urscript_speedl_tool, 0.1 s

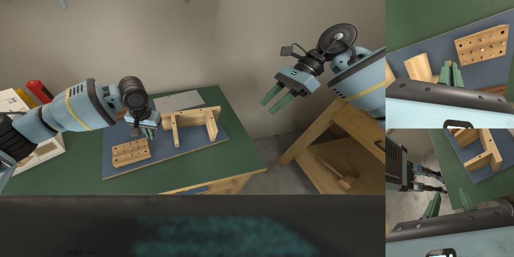R 246 309 355, -56 79 -24, -11 22 97, 45. L -170 456 351, -1 100 5, -98 -1 18, 6. Base. Head 0 50. Camera 583, 0 77 64, 100 0 0

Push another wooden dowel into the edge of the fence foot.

speedl(in_tool([0.000, 0.000, 0.000, 0.00, 0.00, 0.00]), a=5) # right
rq_move(152) # right
speedl(in_tool([-0.146, -0.140, -0.080, -0.04, -0.20, -1.08]), a=5) # left
rq_move(255) # left
set_base([0.000, 0.000, 0.00])
set_head([0.00, 0.00])
